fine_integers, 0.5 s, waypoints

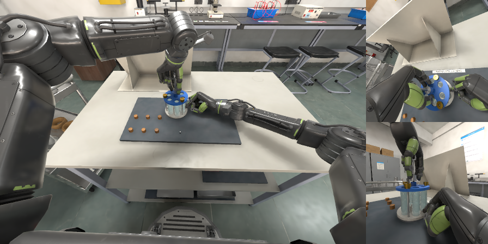R 551 3 876, -2 83 -56, 74 39 55, 0, tips 21 44 81, 17 50 125, 6 43 74, -10 41 66, -22 39 60. L 541 51 980, -12 -8 -99, -82 -55 14, 27, tips 15 -26 125, 24 -68 126, 6 -68 125, -10 -40 66, -22 -39 60. Base. Head 2 48. Camera 100 2 1275, 67 3 -74, 4 -100 0
55149,281,87561,-9866,-22701,-11857,0,2130,4426,8054,1676,5044,12520,609,4332,7398,-991,4058,6577,-2228,3859,5998,54147,5051,97995,26561,-14198,-986,2686,1478,-2597,12470,2393,-6753,12576,632,-6812,12513,-1001,-4037,6593,-2166,-3882,5958,0,0,0,409,8382

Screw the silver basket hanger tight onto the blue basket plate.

55139,214,86896,-9950,-22719,-11724,27,2122,4461,8050,1577,5243,12520,608,4331,7390,-1000,3980,6629,-2222,3866,6064,54190,4962,97900,30030,1291,-37,1187,1481,-3456,12425,2400,-5781,12538,632,-6118,12519,-1004,-4040,6591,-2141,-3874,5960,5,-6,1,404,8381
